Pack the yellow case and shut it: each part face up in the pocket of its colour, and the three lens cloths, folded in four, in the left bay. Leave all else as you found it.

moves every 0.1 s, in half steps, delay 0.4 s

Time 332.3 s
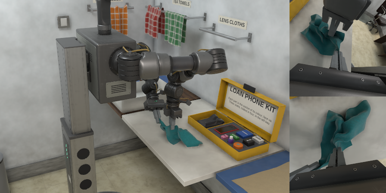C523 R535703617500600500545501411002e576601585 L518701629524566428412482455002e491632737

R496506507 L496500507
R491512516 L491504516501502503500
R486516524 L486508524
R482520531 L482510531501500503500
R480522535 L481512533501500503500e478494522
R481524533 L481512533501500503500e481490521
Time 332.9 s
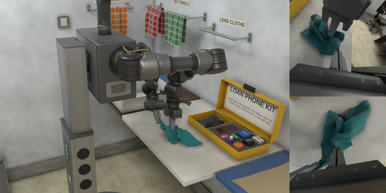C523 R535704617500600501545501411002e576601586 L518701629524566428412482455002e490633737

R481524533 L482512531501502503500e479492520
R482524531 L482512531503502504500
R487516527 L485508526
R489512519 L489506519501500503500
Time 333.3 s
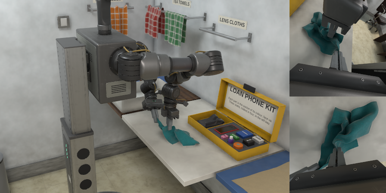C523 R531707623500600501545501411002e573605592 L515703635522567429413481455002e486632741

R494506510 L494502510
hold
hold
hold
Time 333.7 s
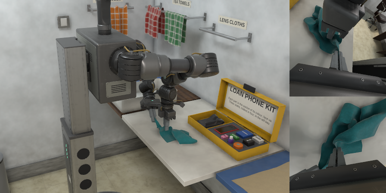C523 R528712630500600500545501411002e570610599 L512705641520568429413480456002e482630745

R501500498500500500540
R501500498500500500540
R501502498500500500540
R500500500500500500534 L500500500
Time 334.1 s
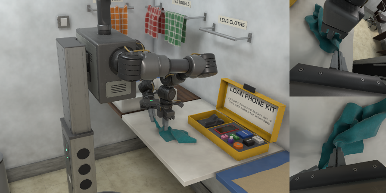C523 R527713631500600501545501411002e569610600 L511706642519568429413479456002e481630746

hold
hold
hold
hold
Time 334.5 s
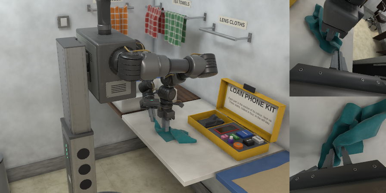C523 R527713631500600501545501411031e569611600 L511706642519568429413479456002e481630746

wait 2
R498496499
R498486499 L498500503
R499474497 L496500507
R503464495 L494500510
R502462488 L492500514502500501500
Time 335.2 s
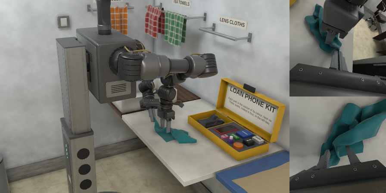C523 R527713631500600501545501411050e569611600 L511706642519568429413479456002e481630746

R501464478 L490500517505500503500
R500472468 L491502520507502504500
R501478462e509476480 L489502524509502505500
R500490459 L486504524510502506500
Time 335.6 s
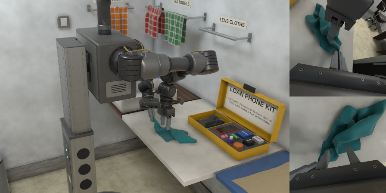C523 R527707630500600501545501411050e570607600 L510706644519568429413479456002e480630747

R496504459 L485504526510502506500
R495512465 L488506525510504503500
R494514474 L490506517507502504500
R497510485 L494502510505502503500
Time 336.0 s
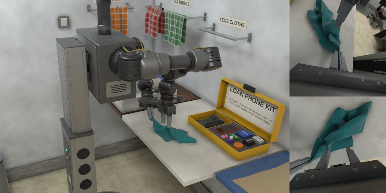C523 R527702624500600501545501411050e572601596 L508706648517572433413479455002e479627748

hold
hold
hold
R500500500
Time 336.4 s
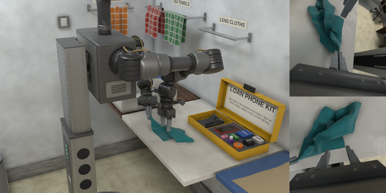C523 R527704617500600501545501411050e573603592 L506707653514576437413479455002e479624750

R498504499
R496510500
R492518502
R488526505
R486532504
R486534504
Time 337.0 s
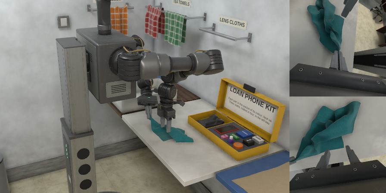C523 R526704617500600501545501411050e573604592 L506707653513577437413479456002e480624749

R489534503
R494534503
R497532501
R498524499
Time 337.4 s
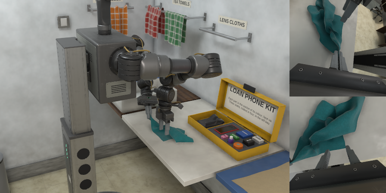C523 R524709618500600501545501411050e572609594 L506707653513577437413479456002e480624749

R498514499
hold
R500504500
hold
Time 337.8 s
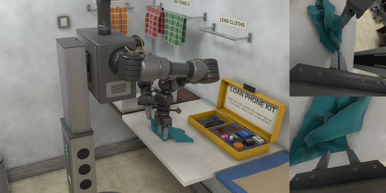C523 R523716618500600500545501411050e571616594 L506707653513577437413479456002e480624749

hold
R500504500500500500490
R500504500500500500490
R500502500500500500490
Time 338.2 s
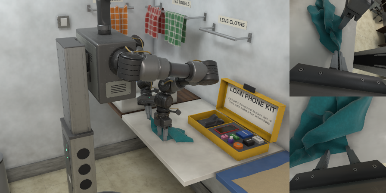C523 R523718618500600500545500411050e570617594 L506707653513577437413479456002e480624749

R500502500502500501490
R500504500502500501490
R500504500500500500490
R500504500500500500490
R500504500500500500490
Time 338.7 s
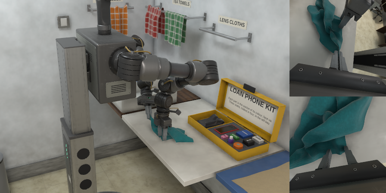C523 R523718618500600500545500411040e570617595 L506707653513577437413479456002e480624749

R500502500500500500490
hold
hold
hold
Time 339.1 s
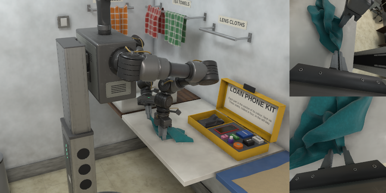C523 R523718618500600500545500411031e570617595 L506707653513577437413479456002e480624749

hold
R501504498500500500490
R501504498500500500490
R499502497500500500494
R498502499500500500494
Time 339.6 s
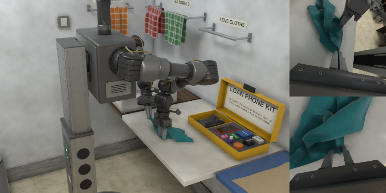C523 R523718618500600500545500411022e570617595 L506707653513577437413479456002e480624749

R500504500
L500500500
hold
hold
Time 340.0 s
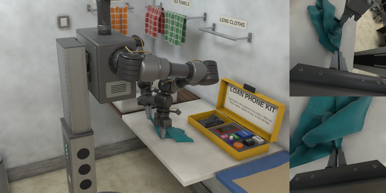C523 R523718618500600500545500411004e570617595 L506707653513577437413479456002e480624749

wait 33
R504488497499500506500 L503492499503500499500
R508472493497500510500 L505482498506500501500
R513452489495500513500e520446472 L510470499511502501500
R515440486491500516500e518436471 L513464498512502502500
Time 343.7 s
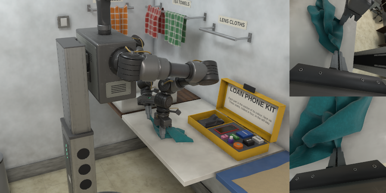C523 R523718618500600500545500411002e570618595 L506707653513577437413479456002e480624749

R517430486489500519500 L514458496512502502500
R518432489489500519500 L514456499512502502500
R518434492491500520500 L517454498513502501500e542436475
R522432494490500522500 L517450498512502500500e538430473
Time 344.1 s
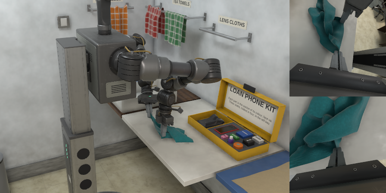C523 R524713617495600498545501411002e573612591 L507704653512579440413480455002e483620748

R522432494489500524500 L518448496511502501500
R522432494487500523500 L518446496512502502500
R523432497488500521500 L520444497512502502500
R523432497488500521500 L520444497511502501500
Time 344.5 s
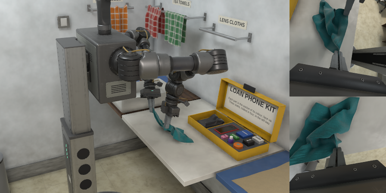C523 R528699615482598491545501411002e576599583 L510695653511584447412483455002e491608744

R521432496487500523500 L520444497511502501500
R521432496489500524500e493454492 L518444496513502501500
R517432494491500520500e492454493 L516440495513502501500
R517430491491500516500 L514436492513502501500
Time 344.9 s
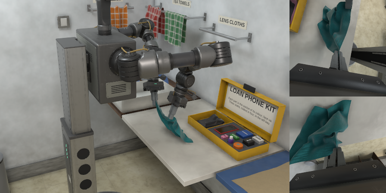C523 R532685614467593484545501411002e578589576 L513684652509589455412486455002e498594738

R512428491491500516500 L511434492513500501500
R510430490492500514500 L509434492513500501500e498418458
R509428489492500514500 L509430492514500499500
R509432489493498512500 L507434492514502499500
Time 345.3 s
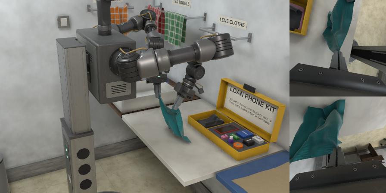C523 R537671613453585477545501411002e577580573 L517672652508592462411489455002e501579732

R507444492494498510500 L505446491510502499500
R503462495495500509500e487466507 L505462496506500501500
R501480498 L503480499
L502494501
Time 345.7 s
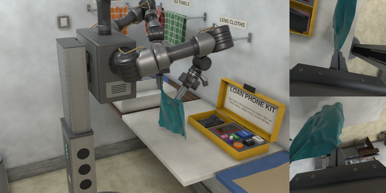C523 R539656611445579473545501411002e575572571 L520659650508595471411494454002e501563723

R500500500
hold
hold
hold
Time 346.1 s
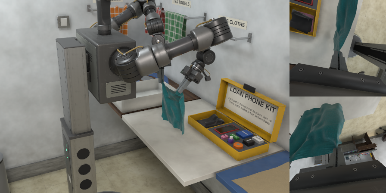C523 R540647609440575471545501411002e572565572 L520650649508597477411496454002e499554718

hold
hold
hold
hold
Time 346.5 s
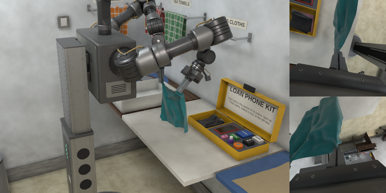C523 R540647609440574470545501411002e572565572 L520650649508597476411496454002e499554718

hold
hold
hold
hold
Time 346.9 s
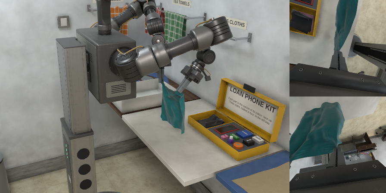C523 R540647609440574470545501411002e572565572 L520650649508597476411496454002e499554718

hold
hold
hold
hold
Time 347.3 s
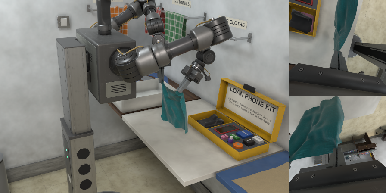C523 R540647609440574470545501411002e572565572 L520650649508597476411496454002e499554718

hold
hold
hold
hold
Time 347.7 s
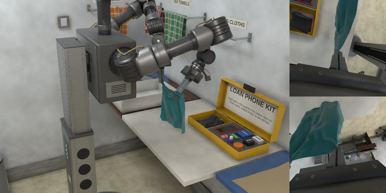C523 R540647609440574470545501411002e572565572 L520650649508597476411496454002e499554718

hold
hold
hold
hold
